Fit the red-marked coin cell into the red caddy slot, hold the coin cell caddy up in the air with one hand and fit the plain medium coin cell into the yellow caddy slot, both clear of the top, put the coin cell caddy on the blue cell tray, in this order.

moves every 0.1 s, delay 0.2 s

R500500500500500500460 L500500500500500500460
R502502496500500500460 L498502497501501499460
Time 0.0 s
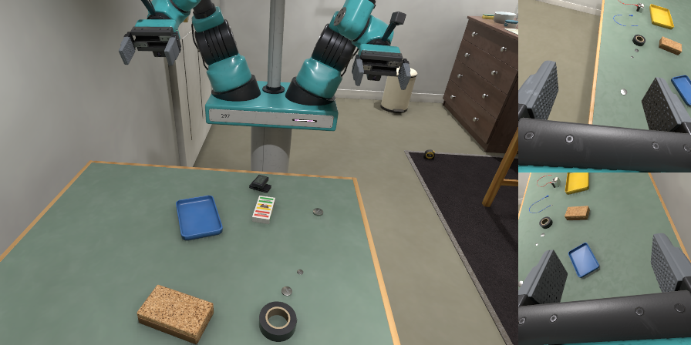C534 R437557447490536407401504513094 L572565445490529405401496509094

R505504490501499500460 L496505493503502498460
R510509480502499500460 L492511487506504496500
R515514470503499501462 L487516480508506493500
R520519461504498501500 L483521474510509491500
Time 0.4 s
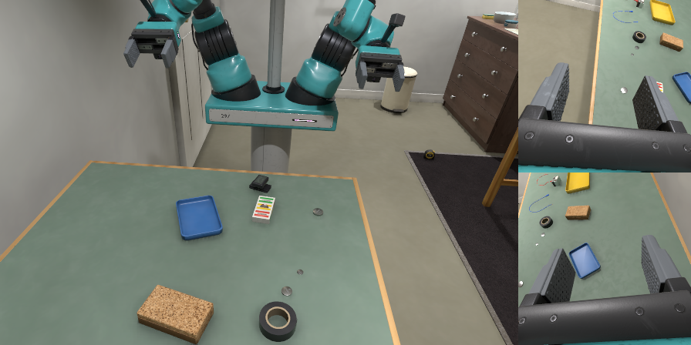C534 R439558444491537408401504512070 L570567443489532406401498511067

R522520457505498501500 L480523473512510491500
R522521456505498501500 L479523474512511492500
R522521455505497500500 L478523475511513492500
R523521455504497500500 L478523477511514492500
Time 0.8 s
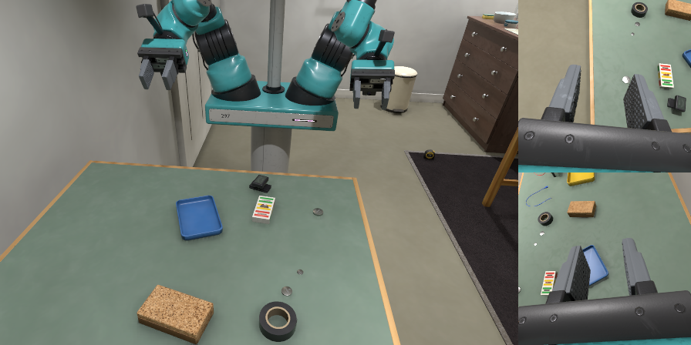C534 R447566427492543410401502510036 L562576433482547414403508525050

R522520456504498501500 L477522479510514493500
R522520456505498501500 L477521481509514494500
R522520457505497501500 L478519483509513495500
R522520457504497501500 L482515486507511497500
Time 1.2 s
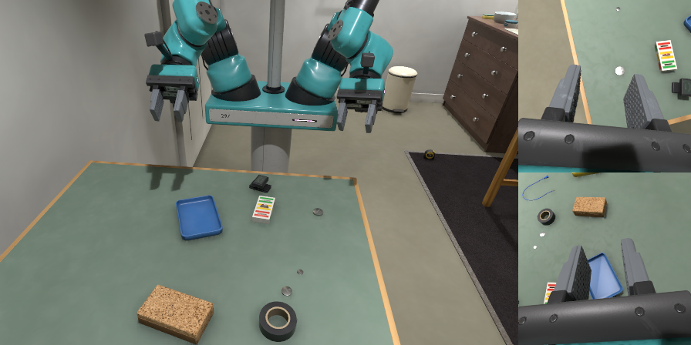C534 R456575407495549413400501507036 L552586423472562427412514546050

R520518460504498500500 L488509492504508498500
R517515467504498500500 L494505495502505499500
R511510478 L498501498501502500500
R505504488
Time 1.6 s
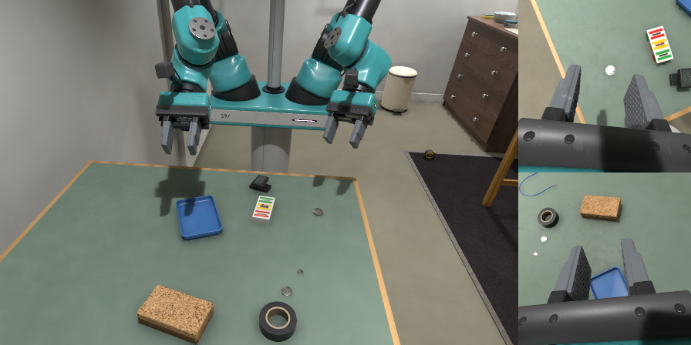C534 R465584389497555416400500503036 L545592418466570437421514559050

hold
hold
hold
R500500500 L499500500
L498501499501501500500
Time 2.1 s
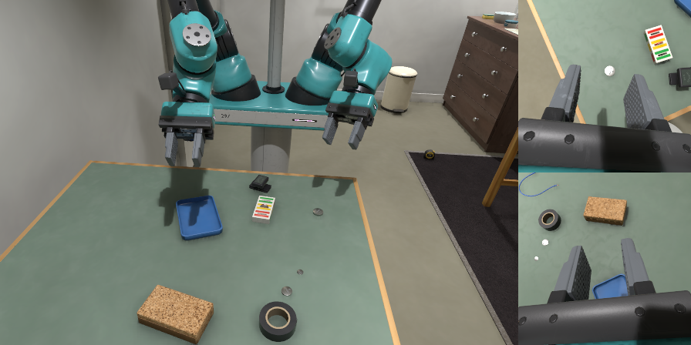C534 R466585384498555417400500502036 L545592418465570438421514560050

L495504497502503499500
L491507495502506498500
L486510492504509498500
L482513490505511499500
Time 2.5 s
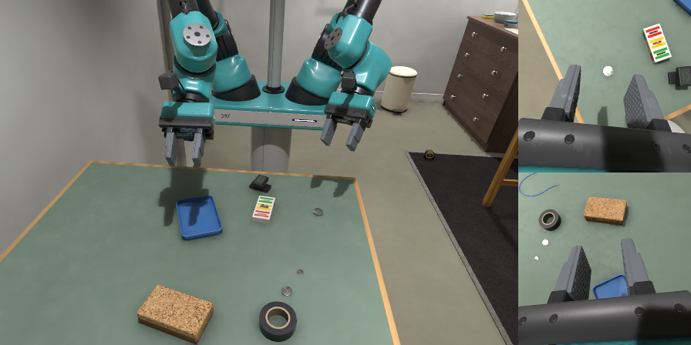C534 R466585384498555417400500502036 L544593417464571440423513562050

L478515489506514499500
L475516489506518499500
L472516489506520500500
L469517489505522501500
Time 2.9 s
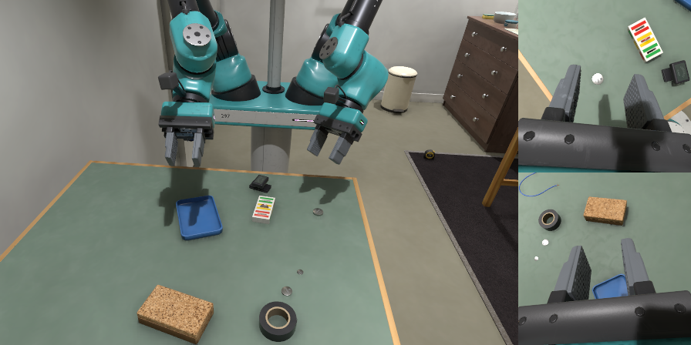C534 R466585384498555417400500502036 L535599413455576453437510577050

L469516490504523502500
L469515491504524504500
L469513494503524505500
L471511495502523506500
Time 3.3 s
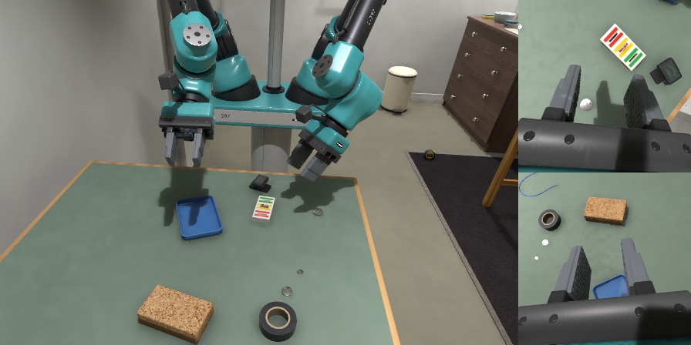C534 R466585384498555417400500502036 L522605409442578476465503594050

L473509496501522507500
L476507498501521508500
L480505499500518508500
L484505499499515507500
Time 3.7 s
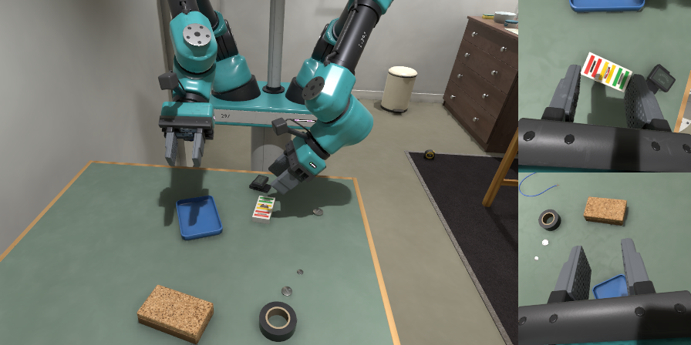C534 R466585384498555417400500502036 L510610407431573501499498600050

L488503500499512506500
L491502500500508505500
L495501500500505503500
hold
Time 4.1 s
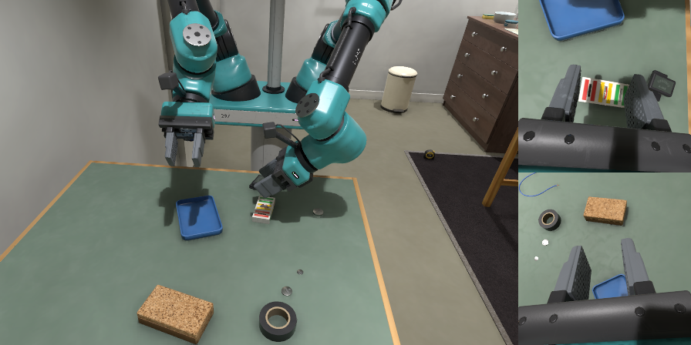C534 R466585384498555417400500502036 L503611408426566515520500598050

hold
hold
L500506502500500500468
L500513505500499500500
L500521507
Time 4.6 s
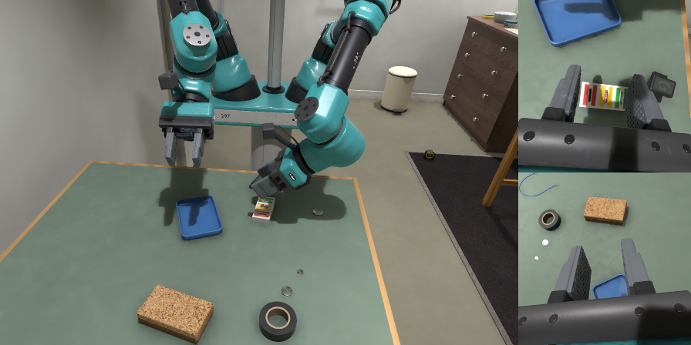C534 R466585384498555417400500502036 L503612408426564518523500597050

L500525508500498500500
L500525507
L501519504
L501513501
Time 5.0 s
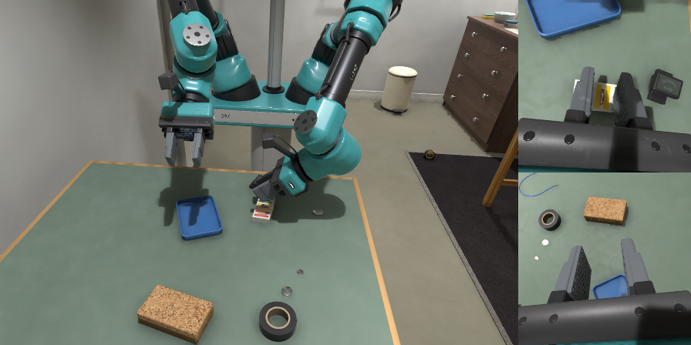C534 R466585384498555417400500502036 L502620410425564516521500598020

L500508500
hold
hold
hold
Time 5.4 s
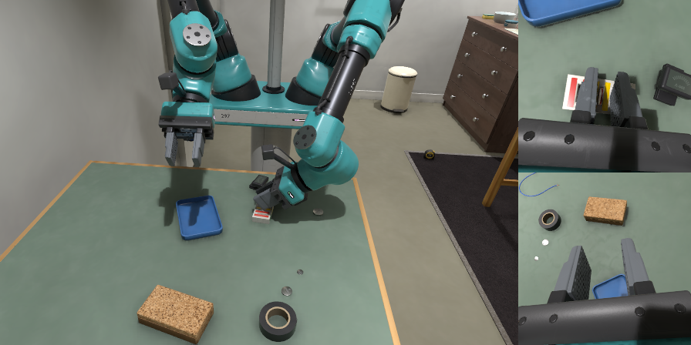C534 R466585384498555417400500502036 L503626411425564516521500598018

L500500500500500500482
hold
hold
hold
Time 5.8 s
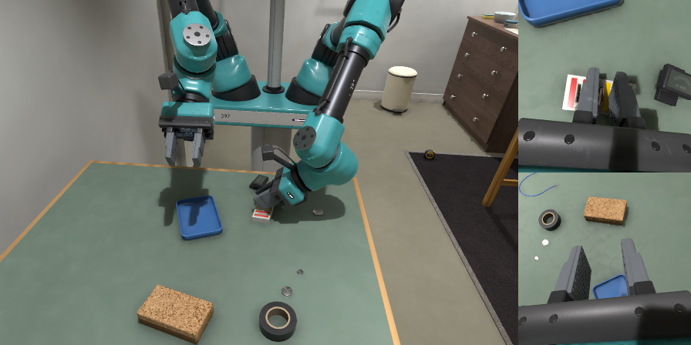C534 R466585384498555417400500502036 L503626411425564516521500598011

hold
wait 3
L500497500
L500494500
L500491500500499500500
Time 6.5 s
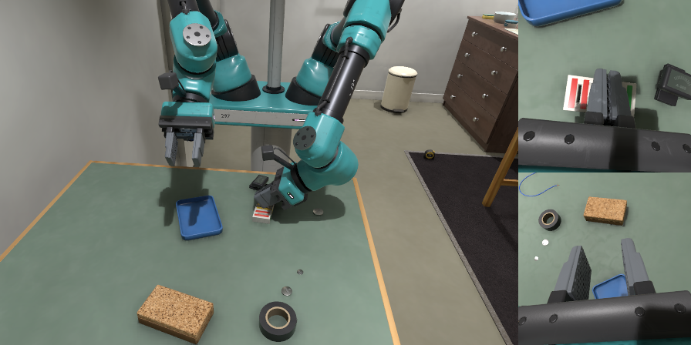C534 R466585384498555417400500502036 L503626411425564516521500598002

L499490498
L498492492
L498497486
L498500486
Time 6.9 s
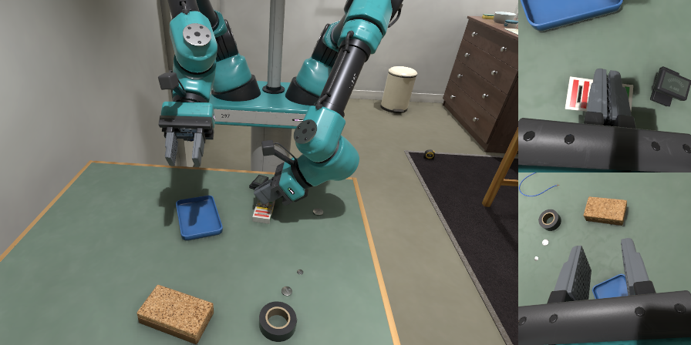C534 R466585384498555417400500502036 L503622411425564515520500598002

L498501489
L499500493
L500500498500499500500
L500500500
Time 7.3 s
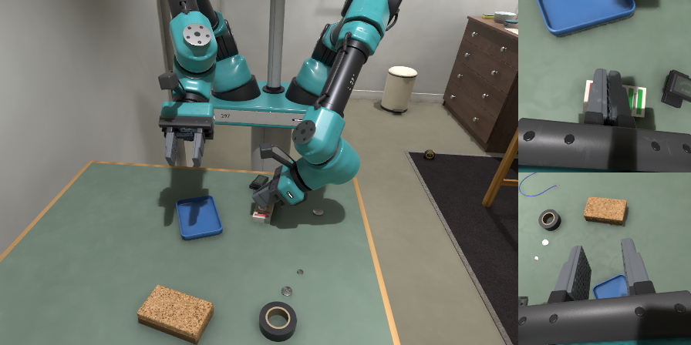C534 R466585384498555417400500502036 L501622405425564515520500598002

hold
hold
L500502500
L500503500
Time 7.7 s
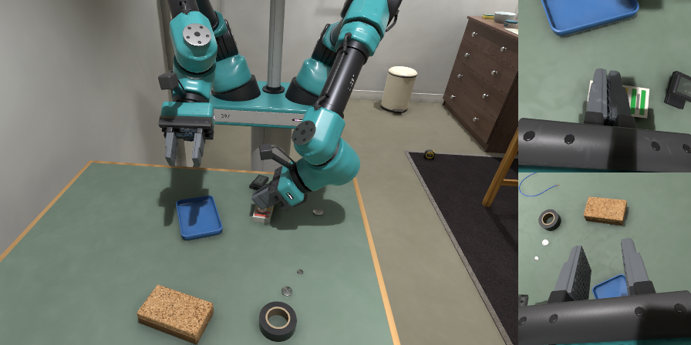C534 R466585384498555417400500502036 L501622405425564515519500598002

L500505500
L500506500
L500507500
L501506500
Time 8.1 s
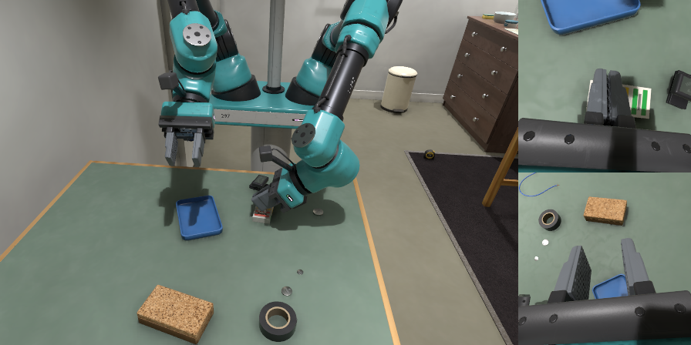C534 R466585384498555417400500502036 L501623405425564515519500598002

L501505500
L500503500
hold
hold
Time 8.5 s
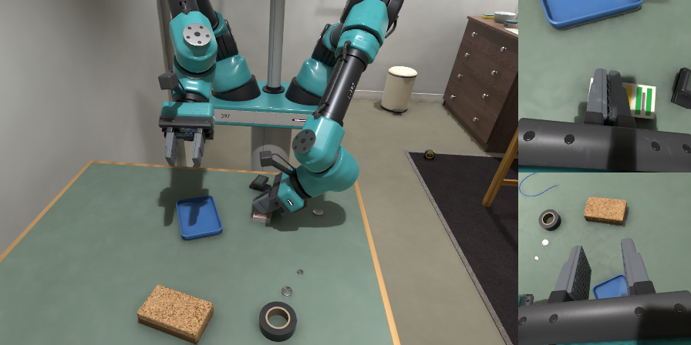C534 R466585384498555417400500502036 L502626405425564515519500598002

hold
L500500500500500500512
hold
hold
hold
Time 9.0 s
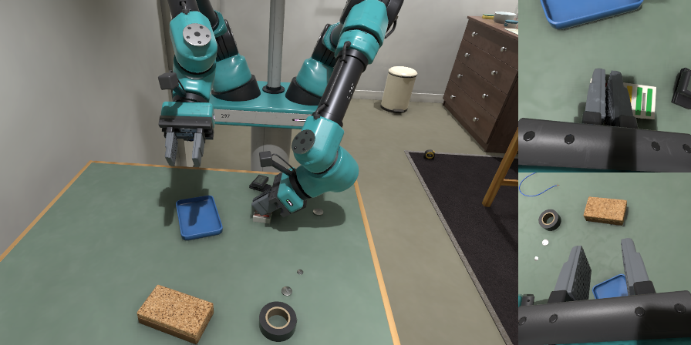C534 R466585384498555417400500502036 L501626405425564515519500598009

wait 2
R505504497 L500495500
R511508493501500500500 L501490500500500500530
R521514487 L504482499501499501500
R529519482 L509476499504498502500
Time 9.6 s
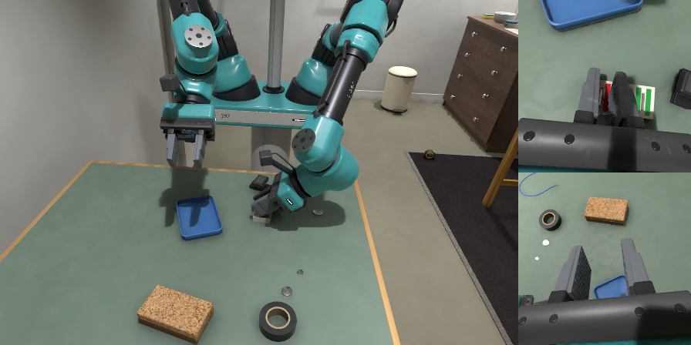C534 R468586383498556417400500502036 L501625405425564515519500598014

R536524478 L518474498507496502500
R537524476 L526474497510494503500
R538525475 L532476496513492505500
R539525476 L536478496514492506500
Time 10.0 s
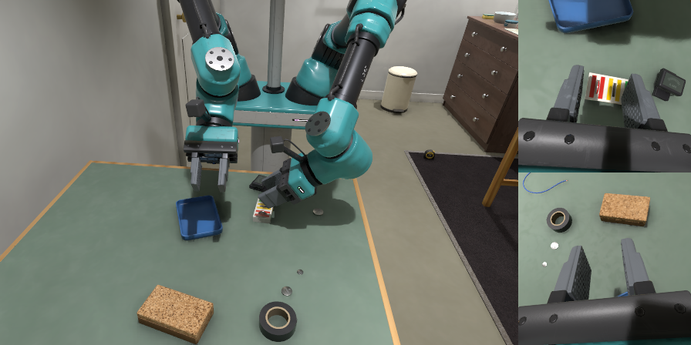C534 R480595375498556417400500502036 L507614404423562516515493599044

R539526476 L537479496515492505500
R538525476 L536478495515491505500
R538525476 L536479495515491505500
R537526476 L537479496514492505500
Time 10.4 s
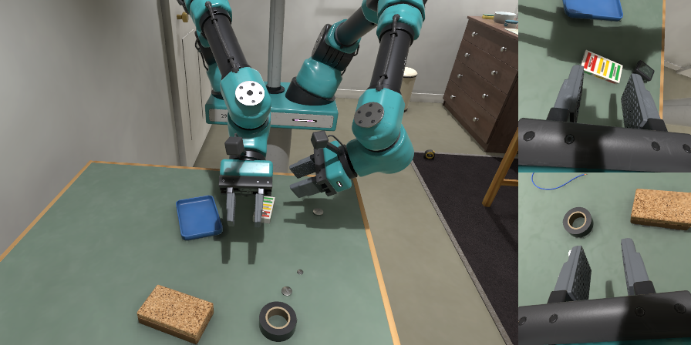C534 R497606364498556417400500502036 L522605402417552518503472596044

R533527479 L535479496513492505500
R526525483 L530482496512493505500
R517520489 L523487497509495504500
R508514495 L514492498505497502500
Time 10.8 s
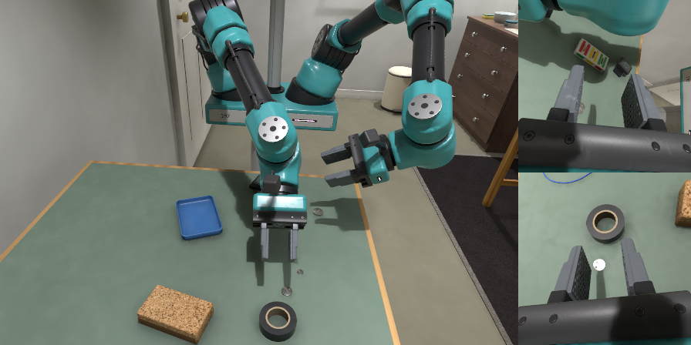C534 R511617354498556417400500502036 L538596400411543517494453588044

R503506498 L506496499503499501500
R501503499
hold
R500500500
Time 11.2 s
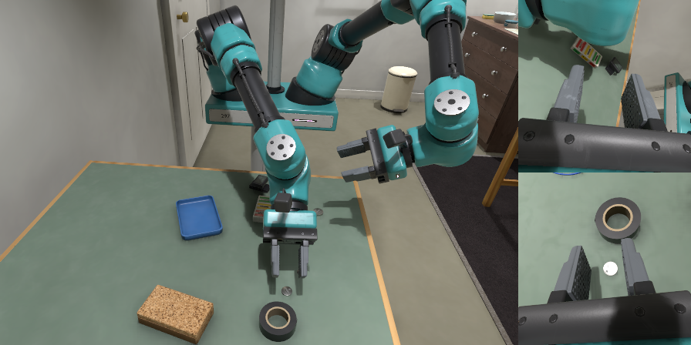C534 R515623351498556417400500502036 L543593399410539517492446584044

R500500500500500500497
R500503499
R500508499
R500514498
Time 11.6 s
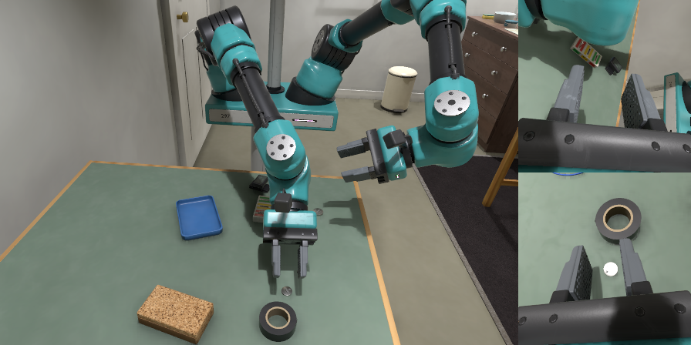C534 R515623351498556417400500502033 L543593399410539517492446584044

R500517497
R499516498
R499512499
R500508499
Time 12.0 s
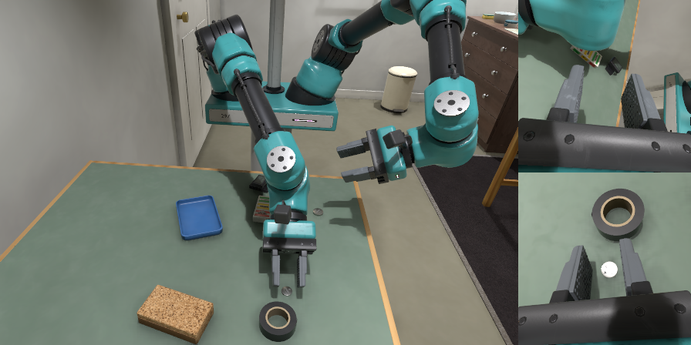C534 R515629350498556417400500502033 L543593399410539517492446584044

R500505500
R500504500
hold
hold
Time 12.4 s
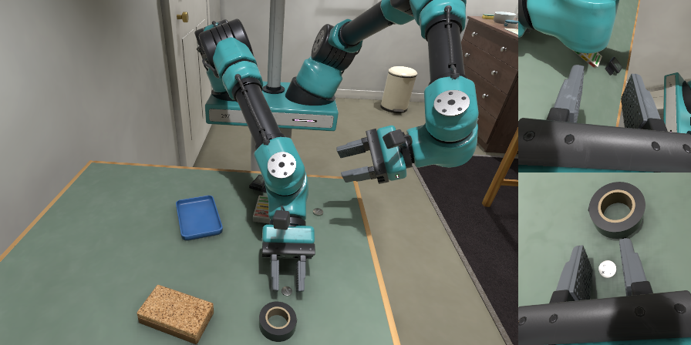C534 R515631350498556417400500502033 L543593399410539517492446584044

R500502500
R500501500
R500500500
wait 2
R500500500500500500483
hold
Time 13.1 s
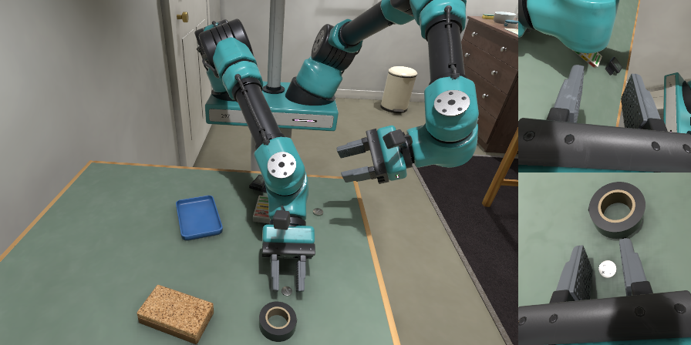C534 R515631350498556417400500502033 L543593399410539517492446584044

hold
hold
hold
hold
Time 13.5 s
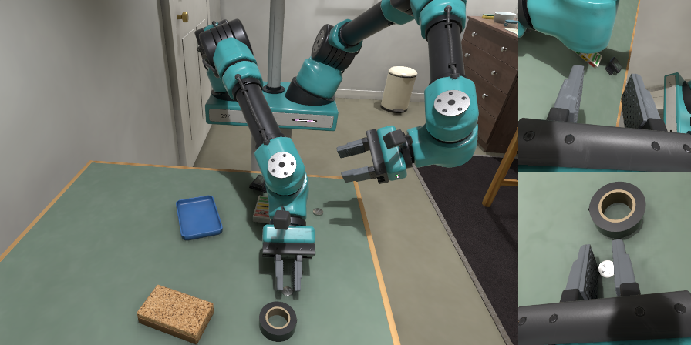C534 R515631350498556417400500502019 L543593399410539517492446584044

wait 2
R500495500
R500488500
R500479500
R500474500
R500476500
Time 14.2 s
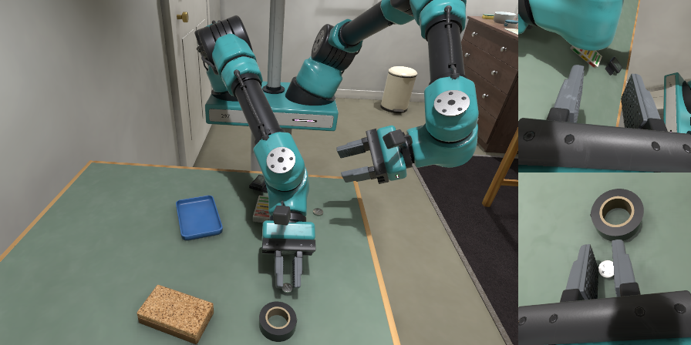C534 R515628350498556417400500502019 L543593399410539517492446584044

R500484500
R500492500
hold
hold
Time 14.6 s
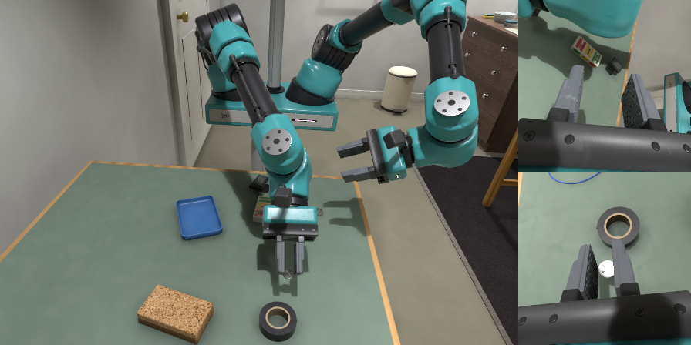C534 R514619350498556417400500502019 L543593399410539517492446584044

hold
R500500501500498500500
R500499504501494500500
R500497508501488500500
R499495512500483500500
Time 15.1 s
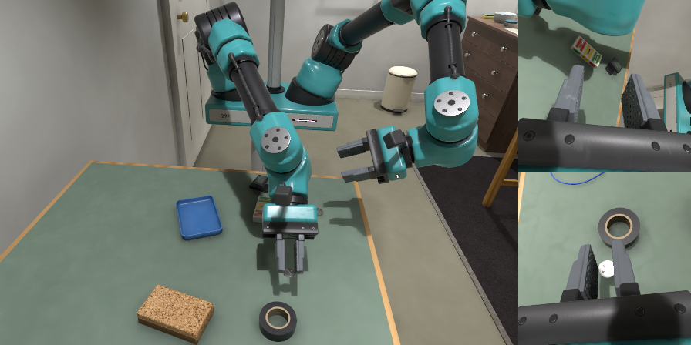C534 R515618351500556417400500500019 L543593399410539517492446584044

R498493516499481500500
R498490518498481499500
R499488518497483499500
R498490515497487499500
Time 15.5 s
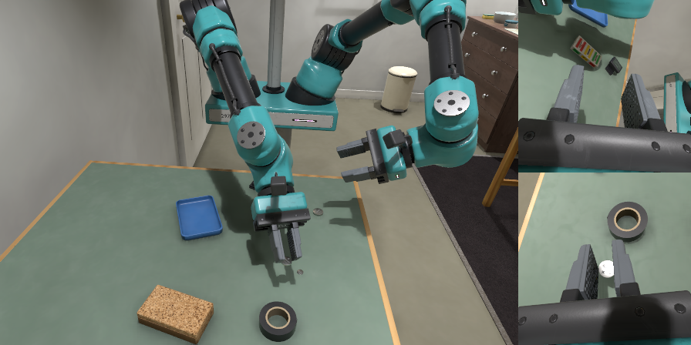C534 R515616356520556419403500476019 L543593399410539517492446584044

R499494510498492499500
hold
hold
hold
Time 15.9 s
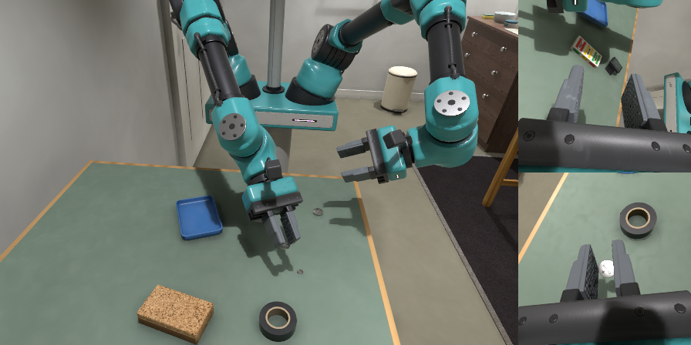C534 R514612361533552422408500461019 L543593399410539517492446584044

hold
R500498503499498499500
R499495506498496499500
R497490510496493499500
R496485515494490498500
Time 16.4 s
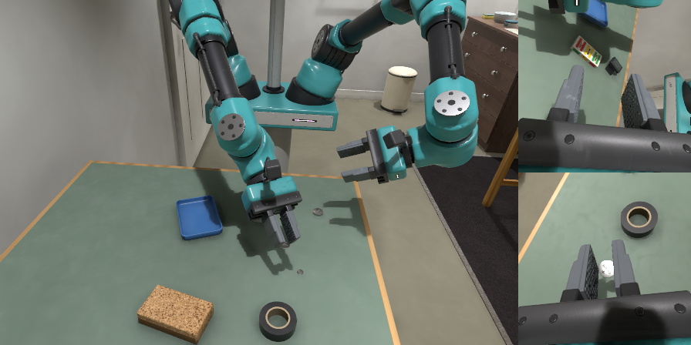C534 R514612362535552422409500459019 L543593399410539517492446584044

R494481519491489497500
R493478523490488497500
R492475524489488497500
R491473524488489496500
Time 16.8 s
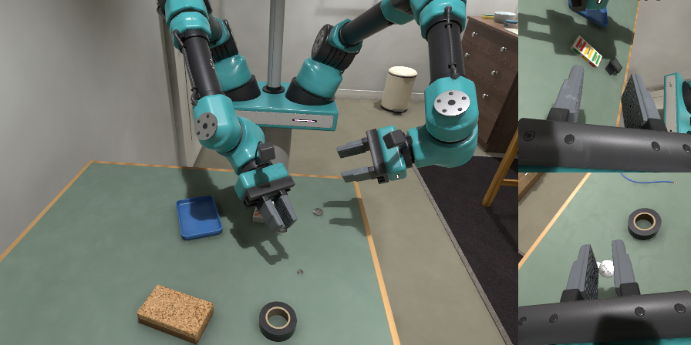C534 R513606368546544423414498448019 L543593399410539517492446584044

R491475522488491496500
R491477520489492497500
R493483515492494498500
R496489509494497498500
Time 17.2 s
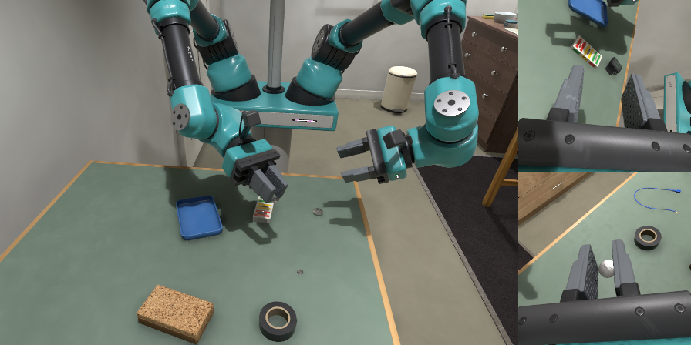C534 R509595378559529424423491437019 L543593399410539517492446584044

R498495504
hold
R500500500500499500500
hold
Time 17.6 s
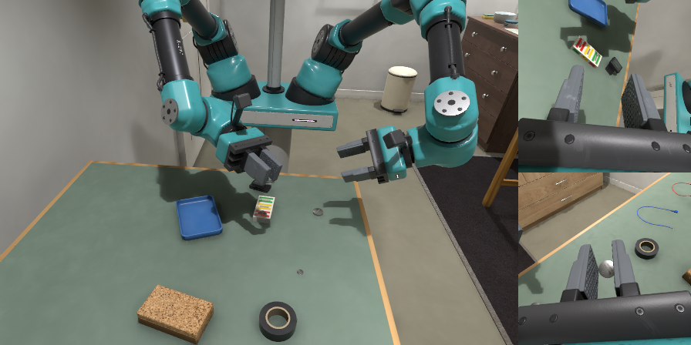C534 R507590382563521425426487434019 L543593399410539517492446584044

hold
L497499497501499501500
L494498493504497501500
L489496486508495502500
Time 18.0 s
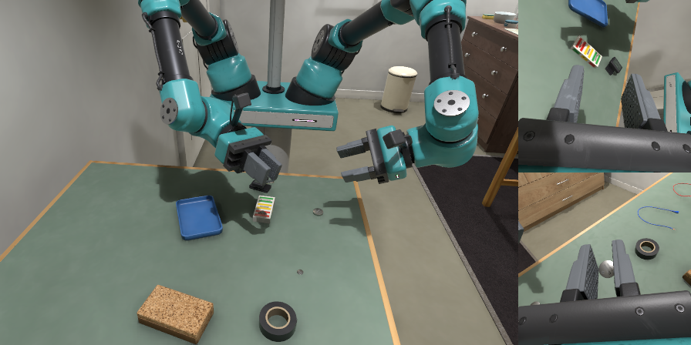C534 R507590382564521426426487434019 L543593399410539517492446584044

L484494480510494504500
L480494476512493505500
L479494475513492505500
L479493473514491505500
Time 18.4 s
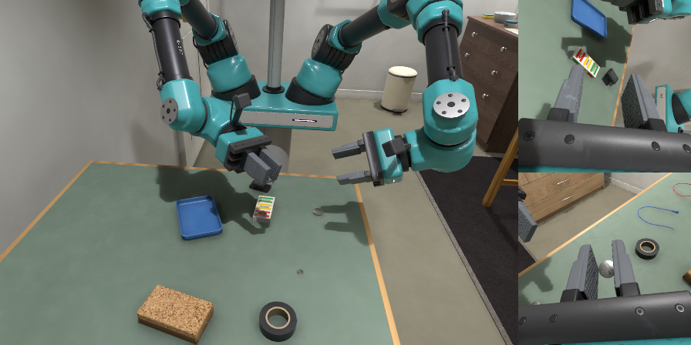C534 R507590382563521426426487434019 L538591393407535515489437577044

L479493472514491505500
L479493473514491505500
L478493473514491506500
L479494476513491505500
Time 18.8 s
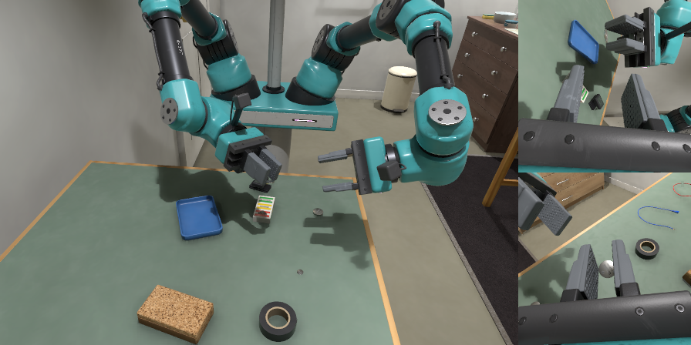C534 R507590382563521426426487434019 L529588382404527510485422561044

L478497480512492505500
L477500490509494504500
L478505500506496502500
L483505506503498501500
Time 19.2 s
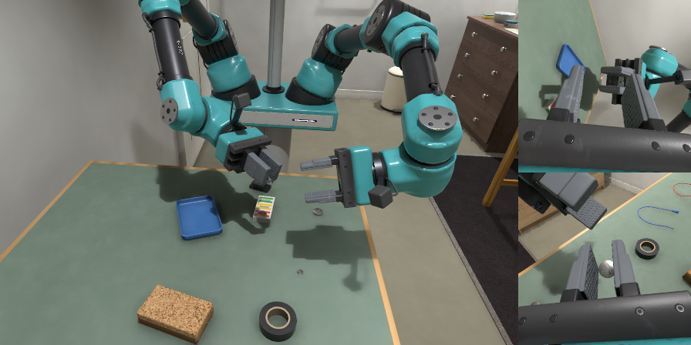C534 R507590382563521426426487434019 L519585372402519502484411542044

L489505508
L494503506
hold
hold
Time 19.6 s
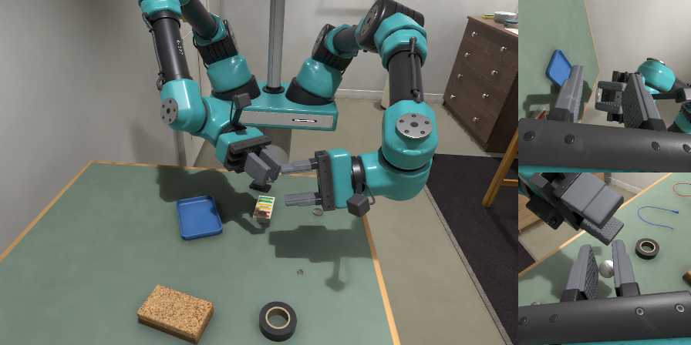C534 R507590382564521426426487434019 L511588374401517500484408536044

hold
L500501500500500500467
L499501501
L497502502
L496503503
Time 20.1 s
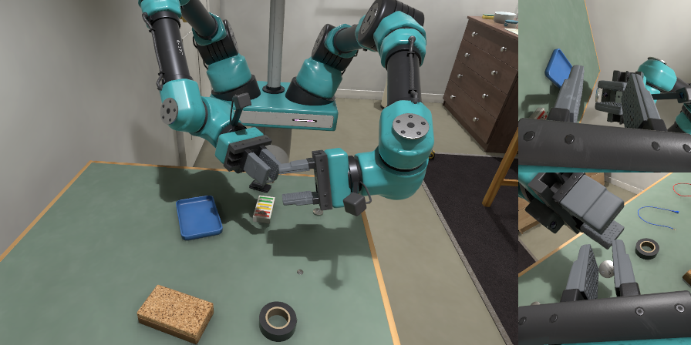C534 R507590382564521426426487434019 L511588374401517500484408536041

L495504505
L495504506
L494504505
L494504505
